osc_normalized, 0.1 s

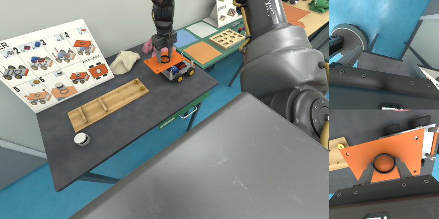R 575 -378 914, 0 -1 -100, 3 -100 1, 57. L 450 400 962, 0 0 -100, 100 9 0, 110. Base. Head -36 58. Camera 107 -41 1324, 43 -31 -84, -58 -81 0

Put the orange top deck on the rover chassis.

[0.000, -0.098, -0.003, 0.000, 0.000, 0.000, 0.14, 0.000, 0.000, 0.000, 0.000, 0.000, 0.000, -1.00, 0.000, 0.000, 0.000, 0.000, 0.000]
